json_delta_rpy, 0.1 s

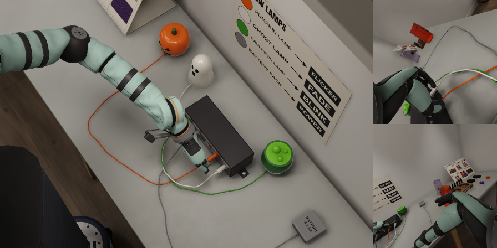R 361 -286 265, 32 85 -43, 93 -38 -4, 81, tips 13 -10 103, 18 89 104, 3 90 105. L 550 132 68, 23 9 -97, -50 87 -3, 8, tips 15 -25 90, 15 -54 91, 6 -37 61. Base. Camera 465 -462 1641, 3 41 -91, 100 -9 -1

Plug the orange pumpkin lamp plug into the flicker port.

{"left": {"position": {"x": -0.8, "y": 0.4, "z": 0.1}, "grip": 0.11, "thumb": {"thumb_x": -0.5, "thumb_y": 1.8, "thumb_z": 0.0}, "index": {"index_x": -0.5, "index_y": -1.5, "index_z": 0.0}}}
